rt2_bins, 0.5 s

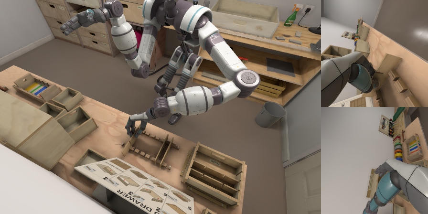R 731 -37 538, 72 69 8, 67 -67 -32, 119, tips 21 -14 152, 30 130 154, 6 130 155. L 766 348 54, 55 20 -81, -33 94 0, 1, tips 21 -46 153, 30 -67 154, 6 -69 154. Base. Camera 982 757 849, -46 -44 -77, -71 70 3

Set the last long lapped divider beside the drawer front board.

0 128 128 128 128 128 128 0 128 128 128 128 128 128 128 128 128 128 128 151 128 128 128 255 128 128 128 128 128 128 128 128 128 128 128 128
